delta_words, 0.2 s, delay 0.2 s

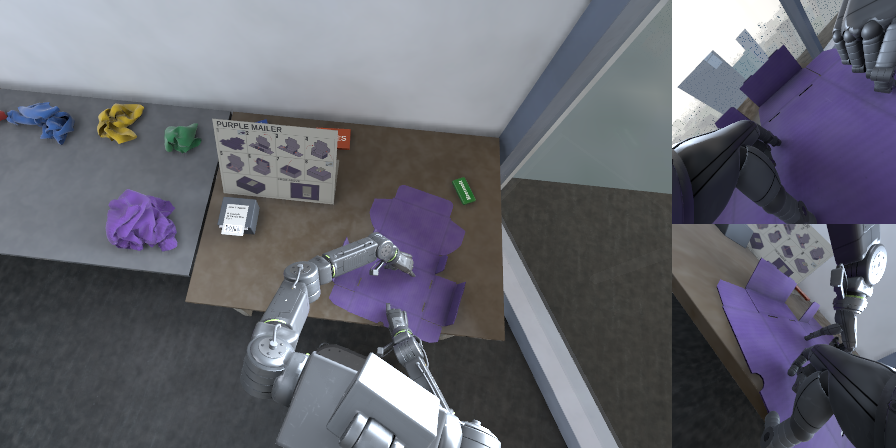R 173 1372 170, -1 99 10, -14 -10 98, 33, tips 14 7 92, 13 69 91, 5 37 63, -8 34 56, -18 33 50. L 216 1364 336, 0 100 1, -96 0 29, 62, tips 12 12 103, 12 -89 104, 5 -37 62, -8 -34 56, -18 -33 50. Base. Camera 1374, -1 94 35, 100 1 0

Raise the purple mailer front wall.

R right 4 up 13 away 7 tipaway 0 close 15t495505498i500499500m500500500r500501499l500500500 L left 2 down 12 near 1 tipleft 1 close 15t501495500i502504501m500500500l500500499 B500500500
